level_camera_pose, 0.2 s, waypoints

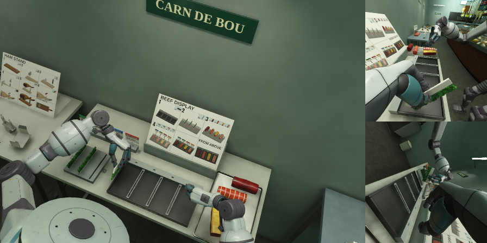R 211 1316 717, 0 75 66, -96 -19 22, 43, tips 22 25 153, 30 88 155, 6 88 155. L -184 1332 860, -6 82 -57, -100 -5 4, 1, tips 21 -45 153, 30 -64 155, 6 -67 154. Base. Camera 1492, 8 75 66, 99 -11 0
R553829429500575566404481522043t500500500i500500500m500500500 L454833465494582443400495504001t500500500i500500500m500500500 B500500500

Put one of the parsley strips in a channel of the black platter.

R540827430499574567404480521029t500510500i500495500m500496500 L455832465497572431400492497000t502488497i499507497m500502498
